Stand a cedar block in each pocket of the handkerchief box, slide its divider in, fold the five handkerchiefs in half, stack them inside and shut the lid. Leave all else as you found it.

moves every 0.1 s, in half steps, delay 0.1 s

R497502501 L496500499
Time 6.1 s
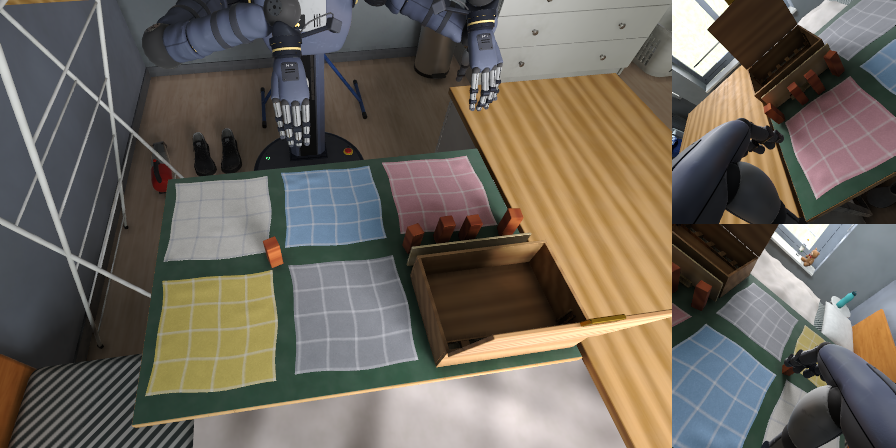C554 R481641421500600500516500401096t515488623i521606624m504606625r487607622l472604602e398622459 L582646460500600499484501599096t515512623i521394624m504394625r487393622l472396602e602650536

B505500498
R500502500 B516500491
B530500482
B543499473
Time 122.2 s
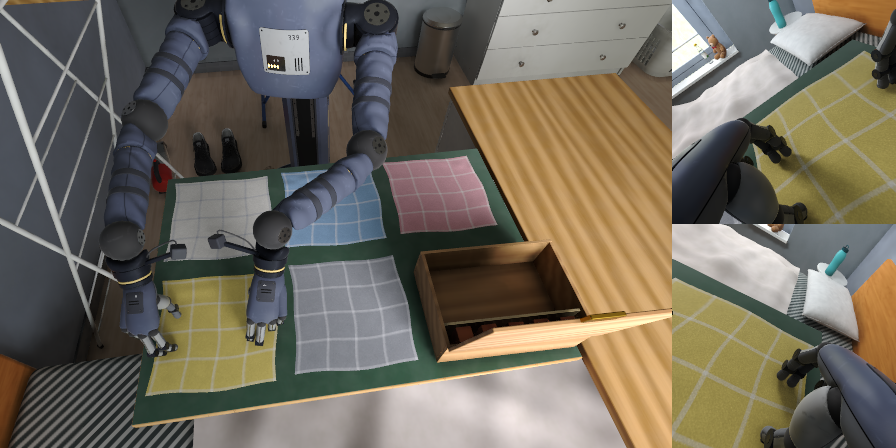C554 R417695321517598503503503400054t515513624i524581625m507581625r490540566l478539560e393642422 L461695327483599500497500600054t515488624i524419626m506419625r490459566l479461559e519656414

hold
Lm500499501
Rm500501501 L501508498
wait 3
R501512503504500499500m500502501 L500510500506500500500
R501512503507502498500 L501510498508500501500m500499502
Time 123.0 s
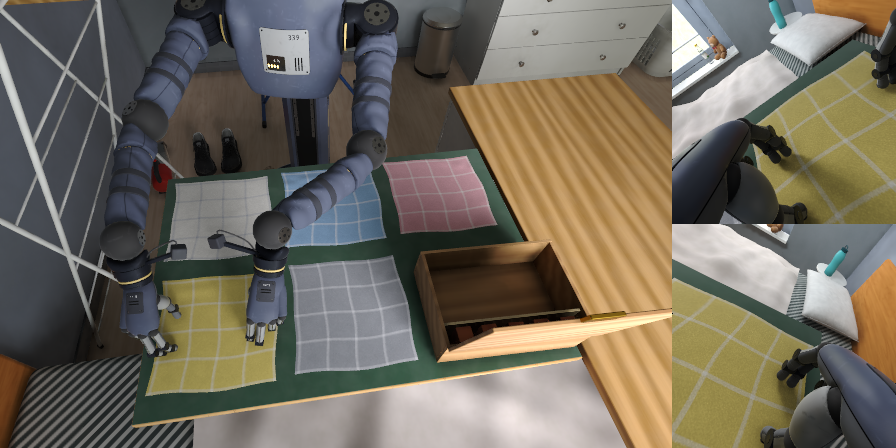C554 R417695321517599503503503400053t515513624i524581625m506581625r490540566l478539560e393642421 L461695327483599500497500600054t515488624i524419626m506419625r490459566l479461559e519656414

R502514501509502499500 L501512498508502501500m500499502
R502514501508502501500m499501502 L501514498508502501500
L498514499508500501500
R501516503
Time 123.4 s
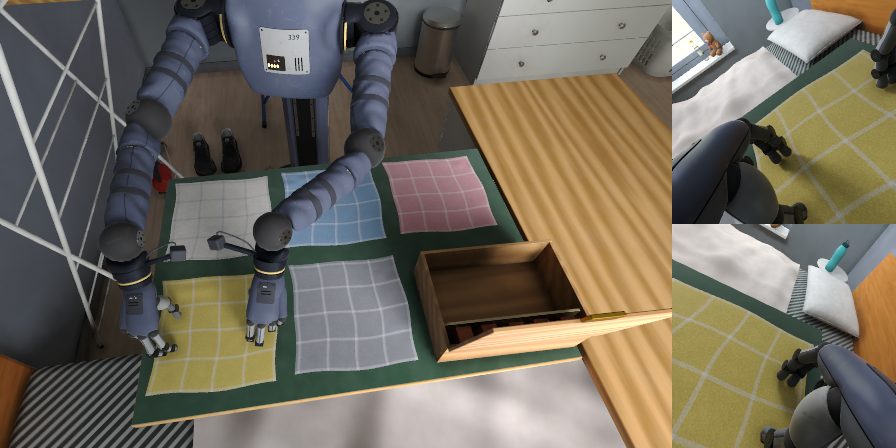C554 R417695321517598505501505400054t515513624i524581625m506581625r490540566l478539560e396641421 L461695326483598503498496600054t515488624i524419626m506419625r490459566l479461559e517654414

hold
L500516500m500498501
Rm501502501
hold
Lm500497502
hold
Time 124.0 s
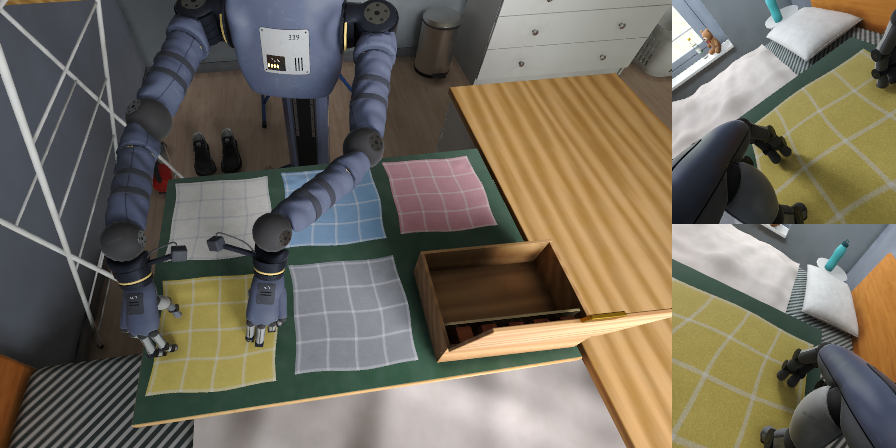C554 R417694321517598505501505400054t515513624i524581625m506582625r490540566l478539560e396641421 L461695326483598504497495600054t515488624i524419626m506419625r490459566l479461559e517654414

hold
R501518503501500498500m500501502 L499518502500500500500
R501518503494502500500 L499518504494498500500
R501518504490502499500 L499518504492498499500
R501518504490502499500 L499518502492498499500m501497501
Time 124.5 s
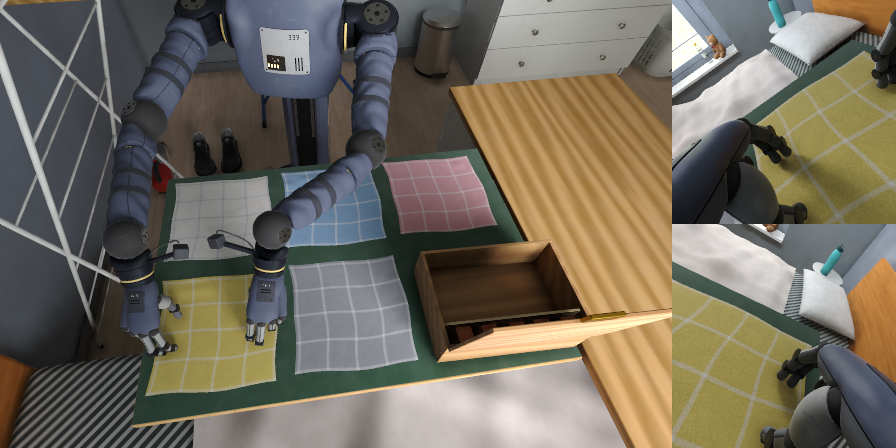C554 R417695321516599500500500400053t515513624i524581625m506581626r490540566l478539560e393643422 L461695327483599499497500600054t515488624i524419626m506419625r490459566l479461559e518655414

L500516500
Rm500502501 L500514500
R500514500t500499500
hold
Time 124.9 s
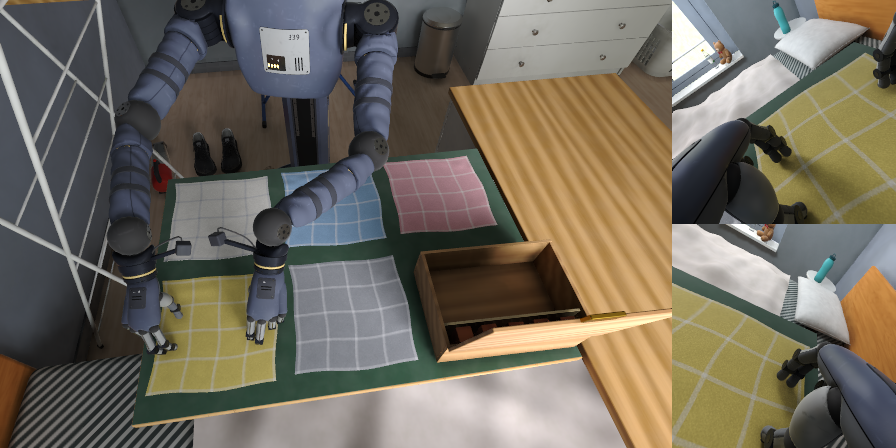C554 R417695321517598496499496400053t515513624i524581625m506581626r490540566l478539560e387645424 L461695327483599496496504600054t515487624i524419626m507418626r490459566l479461559e520657415

Rm500502500
Lt500501501
Lm499498501
R501514498t500498500m500501500
Lm499499500
hold
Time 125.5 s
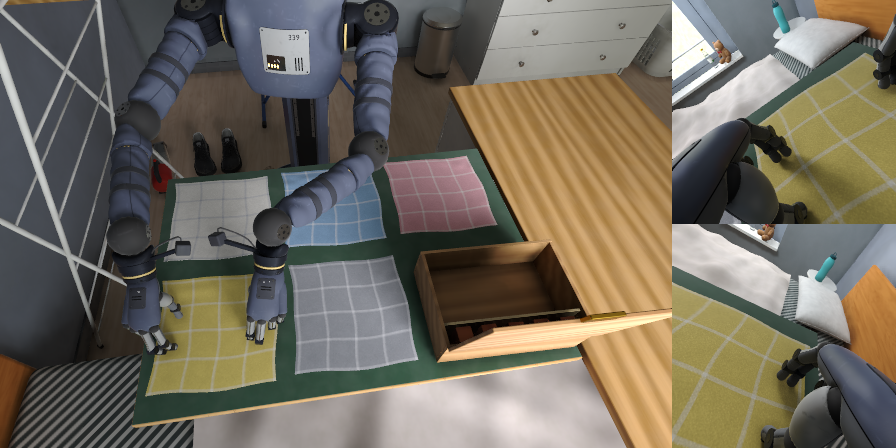C554 R417695321517598496499497400053t515513624i524581625m506582625r490540566l478539560e387645424 L461695327483599496496503600054t515487625i524419626m506418626r490459566l479461559e520657415

Rt500500501 L501514498t501501500m500500499
R500514500500500500500t500507500i500497500m500497500r500500499l501500499 Lt501493499i499504499m500504499r500500499
Rt501515499i499493500m500493499r500500497l501500497 Lt501484498i499508499m500509498r500500497l501499498
Rt502526495i499487498m500487497 L498512499497500501500t502472494i499514498m500514497
Rt503537489i499482496m499483495r500500497 Lt503461489i499518497m500518495r500500497l501499497
